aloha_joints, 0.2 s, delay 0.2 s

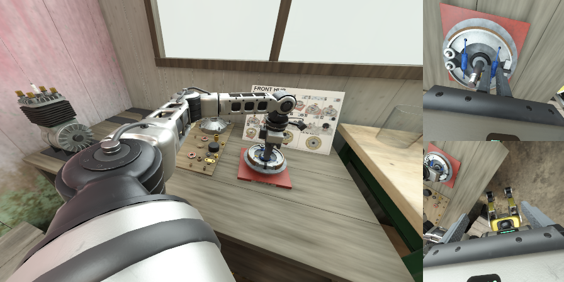R joints 163 -9 -133 53 -7 108 -135, 340 25 488, 0 0 -100, 0 -100 0, 110. L joints 83 57 -83 88 87 -92 -17, 485 332 94, 0 0 -100, -73 -68 0, 12. Torso joints 359. Base. Head 60 35. Camera 85 76 450, 42 71 -57, 86 -51 0
[1.457, 0.997, -1.442, 1.536, 1.511, -1.602, -0.291, 0.11, 2.838, -0.152, -2.316, 0.932, -0.128, 1.890, -2.353, 1.00, 0.359, 0.000, 0.000, 0.000, 1.040, 0.602]

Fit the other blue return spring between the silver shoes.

[1.442, 0.997, -1.446, 1.536, 1.504, -1.586, -0.290, 0.00, 2.838, -0.152, -2.316, 0.931, -0.128, 1.890, -2.353, 1.00, 0.359, 0.000, 0.000, 0.000, 1.038, 0.601]
